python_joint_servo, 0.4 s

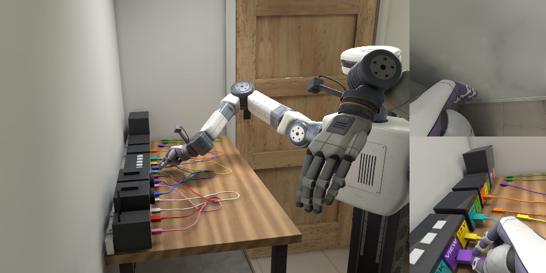R joints 13 109 -33 116 -140 79 -5, 422 -655 39, 63 -39 -67, -52 -85 0, 0, tips 12 43 123, 15 58 127, 6 44 67, -10 41 60, -22 41 54. L joints 112 35 -72 85 77 -98 47, 598 171 279, 0 0 -100, -100 0 0, 96, tips 15 12 123, 21 -106 124, 4 -106 125, -13 -107 122, -28 -104 102. Torso joints 540. Base. Camera 1104 463 551, -61 -74 -29, -77 64 -2
right.servo_j([0.219, 1.905, -0.584, 2.033, -2.448, 1.386, -0.082])
right.gripper.move(0.000)
right.move_thumb(0.012, 0.043, 0.123)
right.move_index(0.015, 0.058, 0.127)
right.move_middle(0.006, 0.044, 0.067)
right.move_ring(-0.010, 0.041, 0.060)
right.move_little(-0.022, 0.041, 0.054)
left.servo_j([1.946, 0.611, -1.251, 1.485, 1.335, -1.709, 0.822])
left.gripper.move(0.096)
left.move_thumb(0.015, 0.012, 0.123)
left.move_index(0.021, -0.106, 0.124)
left.move_middle(0.004, -0.106, 0.125)
left.move_ring(-0.013, -0.107, 0.122)
left.move_little(-0.028, -0.104, 0.102)
torso.move(0.540)
base.move(0.000, 0.000, 0.000)

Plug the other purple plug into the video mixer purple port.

right.servo_j([0.194, 1.855, -0.526, 1.985, -2.467, 1.390, -0.128])
right.move_thumb(0.017, 0.059, 0.116)
right.move_index(0.020, 0.033, 0.116)
right.move_middle(0.006, 0.045, 0.064)
right.move_ring(-0.010, 0.042, 0.057)
right.move_little(-0.021, 0.041, 0.052)
left.servo_j([1.943, 0.602, -1.255, 1.470, 1.332, -1.705, 0.817])
base.move(0.000, 0.000, 0.001)
